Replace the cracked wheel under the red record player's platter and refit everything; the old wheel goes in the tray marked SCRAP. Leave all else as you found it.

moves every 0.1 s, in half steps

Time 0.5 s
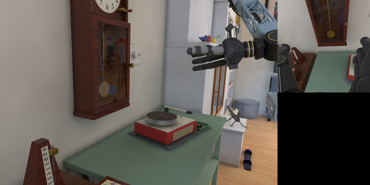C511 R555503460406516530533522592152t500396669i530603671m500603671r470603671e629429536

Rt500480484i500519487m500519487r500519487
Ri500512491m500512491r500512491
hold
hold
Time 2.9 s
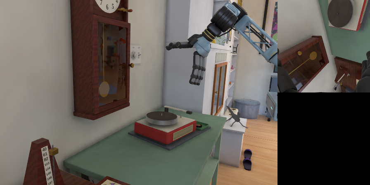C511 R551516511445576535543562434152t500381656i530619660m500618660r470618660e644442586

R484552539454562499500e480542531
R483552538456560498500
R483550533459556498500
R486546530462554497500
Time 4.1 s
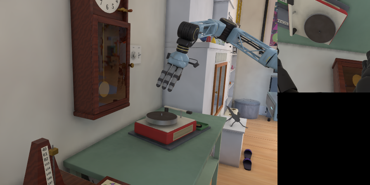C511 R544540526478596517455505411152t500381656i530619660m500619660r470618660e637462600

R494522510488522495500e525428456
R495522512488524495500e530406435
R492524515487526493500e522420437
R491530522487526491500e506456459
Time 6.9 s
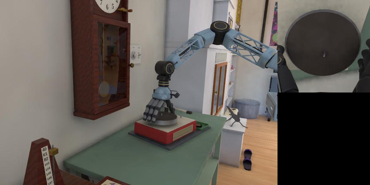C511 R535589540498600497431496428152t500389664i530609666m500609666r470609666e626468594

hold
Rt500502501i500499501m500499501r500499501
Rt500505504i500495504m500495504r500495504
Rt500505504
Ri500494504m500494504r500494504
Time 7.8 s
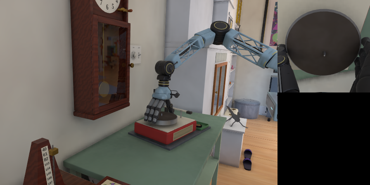C511 R535589540497600497431496428152t500396669i530600673m500602672r470600673e626468594

Rt500499499i500494503m500500499r500494503
Ri500494503r500494503
Rt500501501i500497501m500499501r500497501
Rt500512506i500494502m500494503r500494502
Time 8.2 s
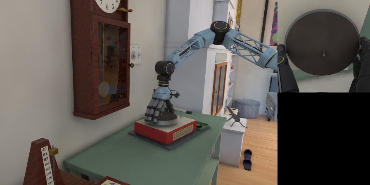C511 R535589540497600497431496428152t500395668i530596675m500602671r470596675e626468594

Rt500523510i500489504m500489505r500489504
Rt500527511i500486505m500487505r500486505
Rm500487505
Ri500485506
Rm500487506r500486506
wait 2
R500500500
R500496500
R500490500
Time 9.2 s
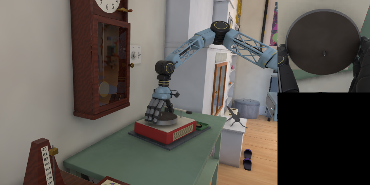C511 R535588540497600497431496428152t500399670i530595675m500600672r470595676e626468594

R500484500
R500474500
R500468500
R500452500
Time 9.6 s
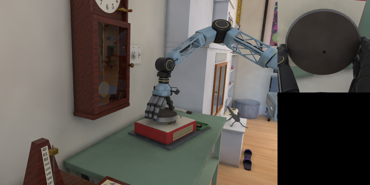C511 R535583540497600497431496428152t500399670i530595675m500600672r470595676e627466594

R499442498
R495444491e510480493
R489456479e496490488
R479474455e476498474
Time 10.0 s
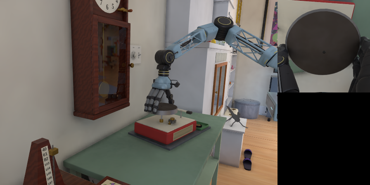C511 R534574537497600497431496428152t500399670i530595675m500600672r470595676e629462592

R467486427e456504457
R459498406e441514445
R454504400e435520439
R454506396e435518430
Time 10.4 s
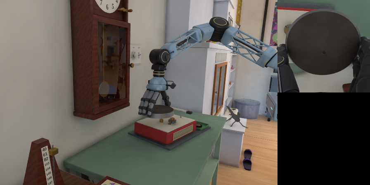C511 R525574518498600497431496428152t500399670i530595675m500600672r470595676e618464582

R454506396e440504414
R454506396501498502500e445494400
R455504397e449494396
R455504397501500502500e453502398
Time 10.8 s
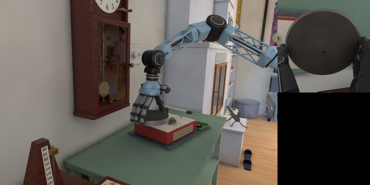C511 R515575496498600497432497427152t500399670i530595675m500600672r470595676e606465563

R455506397e455510399
R455512397e456518401
R456520401t500522509m500486506r500486505e458526405
R461536414e462534416
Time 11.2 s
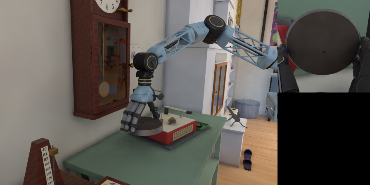C511 R506579475498600497431497427152t500399670i530595675m500600672r470595676e597469542

R470556432e465542430
R480578456e469544448
R489596474e475546463
R497602490e477548476
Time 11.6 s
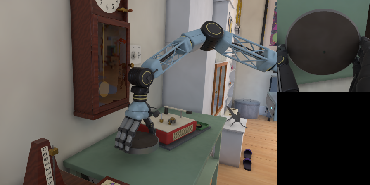C511 R502596466498600497431496427152t500399670i530595676m500600672r470594676e590478530

R502600499e481546485
R504578503e485536492
R503554505e490524494
R501524502
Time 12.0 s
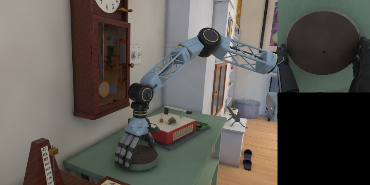C511 R502611467497600497431496427152t500399670i530595676m500600672r470594676e587487527

hold
hold
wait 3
R501500502
R501504502
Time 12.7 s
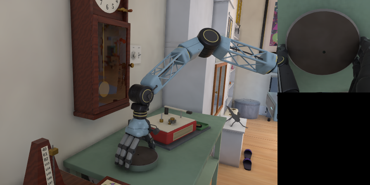C511 R502611467497600497431496427152t500399670i530595676m500600672r470594676e587487527

R501506502
R502504499
R502502499
R500504500
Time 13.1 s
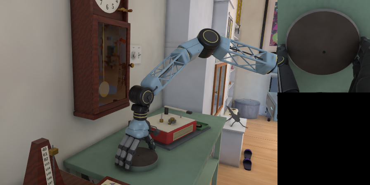C511 R502613467497600497431495428152t500399670i530595676m500600672r470594676e586488527

R500498500m500485506r500488504
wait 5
Rt500518508i500488505m500488505r500490504
R500500500t500506503i500496502m500496502r500496502
Rt500499500i500501500m500501500r500501500
R500498500502498499500
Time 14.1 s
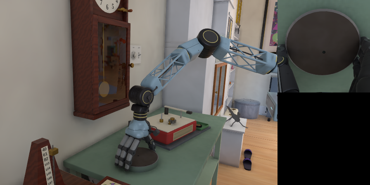C511 R502613467497600496431495427152t500397669i530596675m500601672r470595675e586488527

Rt500500499i500500499m500501499r500500499
Rt500500499i500500499r500500499
Rt500498498i500502498m500502498r500503498
R501482502502500499500t500492494i500509494m500507495r500510493
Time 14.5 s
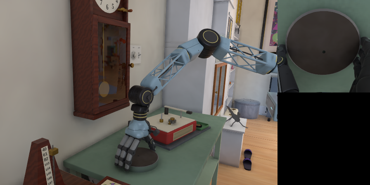C511 R502612467497600497432496427152t500396668i530597674m500602671r470596674e586488527

R500458500504500498500t500487490i500515489m500511492r500515489
R500438500504500495500t500486489i500517488m500514491r500517489
R499436498504500495500t500490492i500515490m500511493r500515491
R498454501i500509495
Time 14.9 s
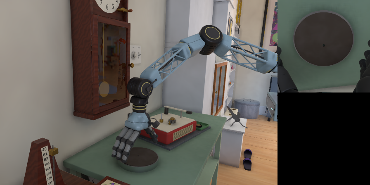C511 R502602466499600500432499427152t500383658i530614662m500616662r470615663e588483526

hold
R501498502
hold
hold
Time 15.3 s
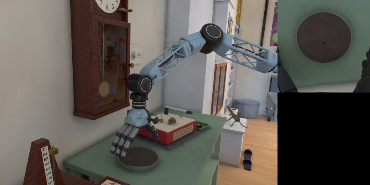C511 R502599467500600500432500427152t500381656i530619660m500618660r470618660e588482525

Rt500501501m500499501
Rt500509508i500502499m500491507r500503499
Rt500518515i500501500m500481514r500502500
Rt500524517i500504498m500476515r500504498
Rt500520514m500480512
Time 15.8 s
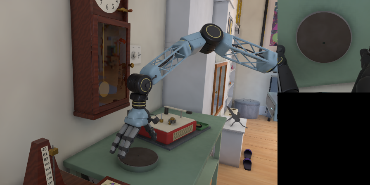C511 R502600467500600500432500427152t500394668i530621659m500602672r470622659e588482525

Rt500513508i500504498m500488506r500503498
hold
hold
R503486505t500502500m500499500
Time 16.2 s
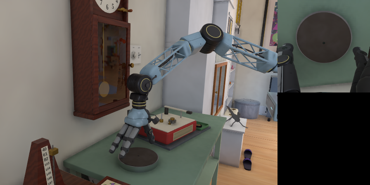C511 R502600467500600500432500427152t500407676i530625657m500591678r470625657e588482525

R508470512t500505500m500495500
R517446525t500508500m500492500
R524432535498502505500t500510500m500490500
R528432542493502513500t500510500m500490500
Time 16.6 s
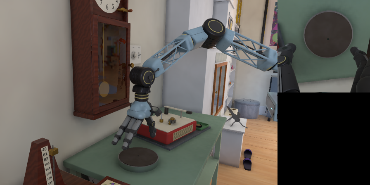C511 R505590471498600500432499427144t500415676i530625657m500582678r470625657e593473530

R532444545489500519500t500509500m500490500e559408555
R533458546489500522500t500508500m500490500e566404542
R534462545488502524500t500507500m500490500e571406534
R537466546488502524500t500506499m500489500e574414530
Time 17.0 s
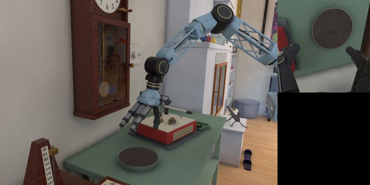C511 R511581480482598492433482428121t500425677i530625657m500570678r470625657e606454539

R538472553486502525500t500506499m500489500e573420528
R541478555487500527500t500507499m500488500e574426525
R543482559487500527500t500508500m500488500e573434524
R546488564487500527500t500509500m500488500e569442517
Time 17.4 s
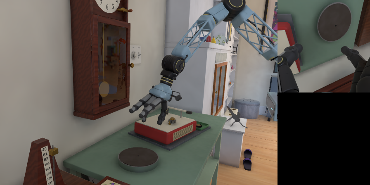C511 R519576491464592484438463431100t500432676i530625657m500556678r470625657e621438544

R548490568487502522500t500509500m500489496e562452516
R551494573498502501500t500509500m500489491e547472535
R549498578510502475500t500509500m500489487e526496552
R551500586519502457500t500509500m500490486e511508553
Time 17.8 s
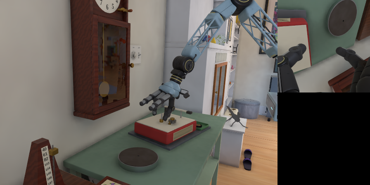C511 R529574506461590483438460433075t500442676i530625657m500540670r470625657e631431550

R558504592520502452500t500509499m500490490
R562510596522500451500t500510495m500490495
R561518594521500453500t500511490m500491498
R552524581516500465500t500511486m500495500
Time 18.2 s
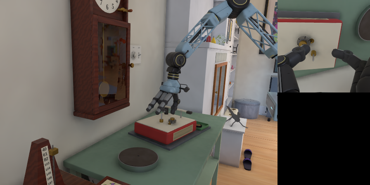C511 R542577526492600496429492430051t500454672i530625657m500528660r470625657e631434557

R543524563508502480500t500511486m500497500
R531522543504500491500t500510491
R517516525t500508496m500499500
R507508510t500507499
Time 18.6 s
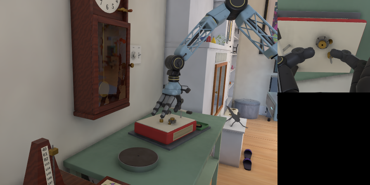C511 R549581535500600500429500430035t500467658i530625657m500525660r470625657e631435560

Rt500502502
Rt500504500
Rt500503500
R500504500
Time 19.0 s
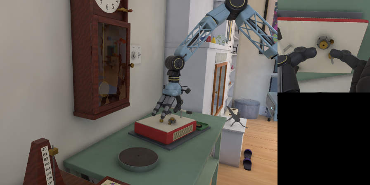C511 R550582536501600500429501430031t500472658i530625657m500525660r470625657e631435560

R502522499500502500500
R504540498
R502546499
R502540499499500503500m500498500
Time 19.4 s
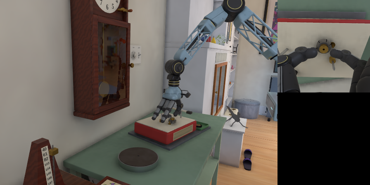C511 R550588536501600500428501430029t500473658i530625657m500525660r470625657e627438560

R500524500t500504500m500495500
R500508500
Rt500504500m500495500
Rt500499500m500499500
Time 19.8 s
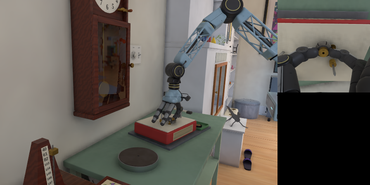C511 R550591536500600500428500430022t500475659i530625657m500521660r470625657e626440561

Rt500503497i500497502m500493496r500498502
Rt500508495i500494505m500485492r500495505
Rt500512493i500493506m500481489r500491508
Ri500492506r500491507
Rt500513494i500492506m500481490r500492506
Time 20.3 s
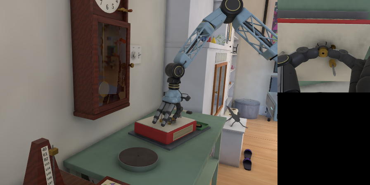C511 R550592536500600500428500430019t500476657i530618663m500519659r470617664e626440561

Ri500492506r500492506
R503496501t500512495i500492505r500492505
Ri500492505r500492505
Ri500492505r500495503
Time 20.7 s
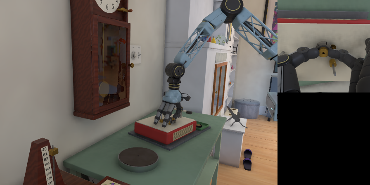C511 R550591536500600500428500430019t500477657i530607670m500519659r470607671e626440561

Ri500492505r500494503
Ri500492504
hold
R502496499500484500500i500496502r500495502
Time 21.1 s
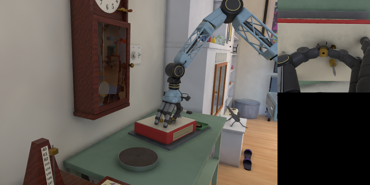C511 R550591536500600500428500430019t500477657i530598675m500519659r470601674e626440561

R502496499500456500500i500496502r500495502
R500498500500428500500
R500498500498410501500m500481490r500497502
R498498501498402501500
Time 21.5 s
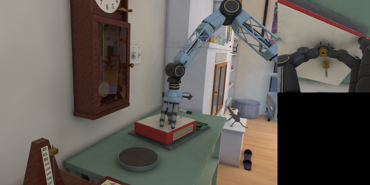C511 R550591536500600500466500406017t500478657i530595676m500518659r470596676e627442567

R500498500498400501500t500509495m500484491r500498501
R500500500500398500500t500509496m500484491
R500500500498398501500t500508496
R500500500498402501500m500485492
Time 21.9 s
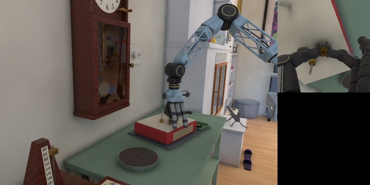C511 R550591536500600500536500407017t500478657i530595677m500518659r470594677e628448577

R500500500498414501500
R498500501500432500500t500505498m500490495e504530538
R500500500500460500500t500501500m500497499
Rt500499500m500499500
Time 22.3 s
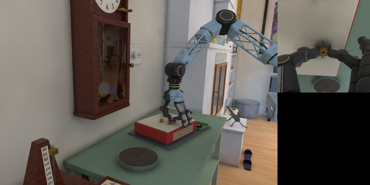C511 R550591536500600500576500435018t500478657i530595677m500519660r470594677e629454585

Rm500500499
Rt500499499m500500499
R500500500t500499499m500500499
Rt500496500m500503500
Rt500495500m500504499
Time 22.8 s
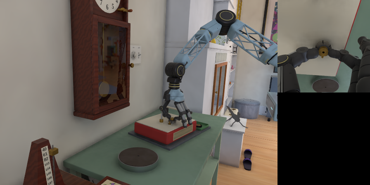C511 R550591536500600500577500436022t500476657i530595677m500521660r470594677e629454585

hold
R500502500t500499501i500512493m500503500r500513494
Ri500517491r500519489
Ri500520488m500501501r500518489
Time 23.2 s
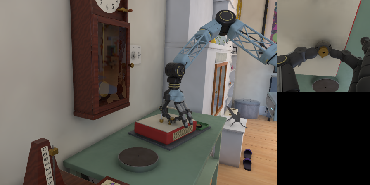C511 R550591536500600500576500436029t500473657i530604672m500525659r470605672e629454585

Ri500516489r500514490
Ri500513490r500513490
Ri500509492r500510492
R500500500500522500500i500506495
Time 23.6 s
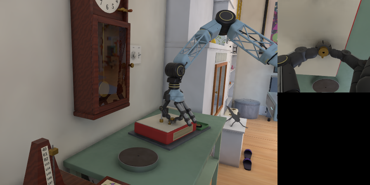C511 R550591536500600500576500436029t500473658i530621660m500525660r470621660e629454585

R500500500500554500500r500503497
R500500500500580500500
R500498500500592500500r500501499
R501498502502596499500
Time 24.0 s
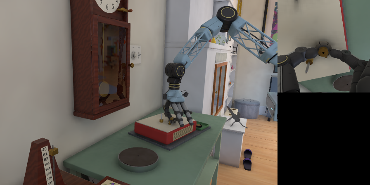C511 R550591536500600500536500407029t500473658i530625657m500525660r470624657e628449578

R500498500502598499500
R501500497500602500500
R502500499500602500500
R501500502500602500500
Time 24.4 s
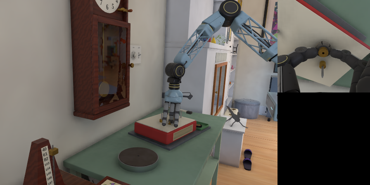C511 R550591536500600500465500406029t500473658i530625657m500525660r470624657e627443567

R500500500502602499500
R501500502502600499500t500501500m500499500
R500500500500580500500t500504500m500496500
R503500501500556500500t500505500m500495500e495484451
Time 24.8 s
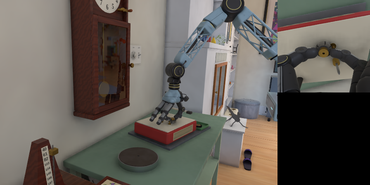C511 R550591536500600500414500449027t500474658i530625657m500524660r470624657e626438557

R503500501500542500500m500495500e491480429
R501500497502538499500t500503500m500499500e490478413
R500498500502526499500t500499500m500498499e492486437
Rt500501498i500496504m500495497r500497503
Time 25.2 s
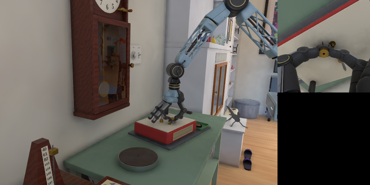C511 R550591535500600500403500474022t500477658i530625657m500522660r470624657e624435543

Rt500503498i500493506m500491496r500494505
R501500502500498500500t500504498i500493506m500491496r500493506
R501500502500474500500t500505498i500492506m500490496r500492506
R501498502500444500500i500492506r500492506
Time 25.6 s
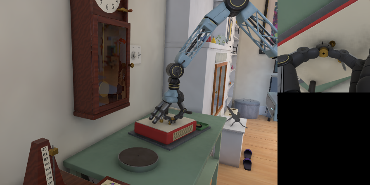C511 R550591536500600500405500469019t500478657i530617663m500520659r470618663e624435543

R501498502498416501500i500492506r500492506
R500500500498400501500i500492505r500492505
R500500500498394501500i500492505r500492505
R500500500498392501500i500493504r500492505
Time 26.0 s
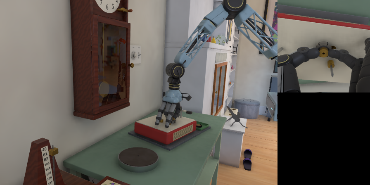C511 R550591536500600500444500417019t500478657i530607670m500520660r470608669e625437553

R500498500498394501500i500492504r500492505
R500498500498396501500r500492504
R500498500500398500500i500494503r500493504
R499500498500398500500i500494503r500494503
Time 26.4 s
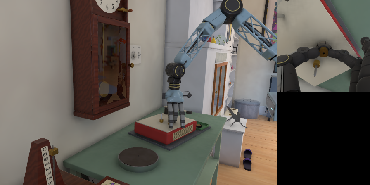C511 R550591536500600500516500401019t500478657i530599674m500520660r470599674e627441564

R499500498498402501500
R497498499498410501500
R500498500500428500500t500504499i500499500m500494498
R498500501500458500500t500501500i500501499m500498500r500501500
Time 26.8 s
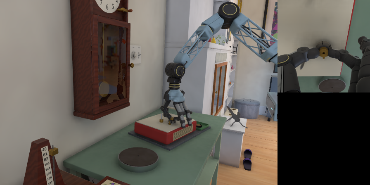C511 R550591536500600500572500430019t500478657i530595676m500520660r470595676e628446574

Rt500499500i500502499m500500499
R500500500
R500500500500510500500t500498500m500500499
R500500500500538500500m500501500
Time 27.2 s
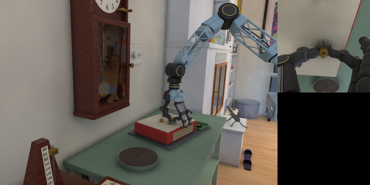C511 R550591536500600500575500434022t500476657i530597675m500521660r470596676e628446574

R500500500499568498500t500496500m500503500
R500500500499590498500t500497500
R501500502502598499500i500504498r500504498
R501498502502600499500i500515492r500514492
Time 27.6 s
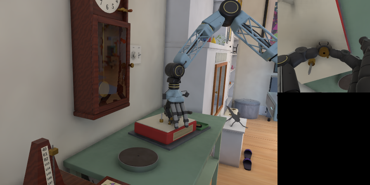C511 R550591536500600500526500404027t500474657i530597675m500524660r470597676e627442567

R502500499502602499500i500516491m500501500r500518489
R500500500502604499500i500516489r500518488
R500500500502606499500i500513490r500513491
R500498500502606499500i500510492r500509493
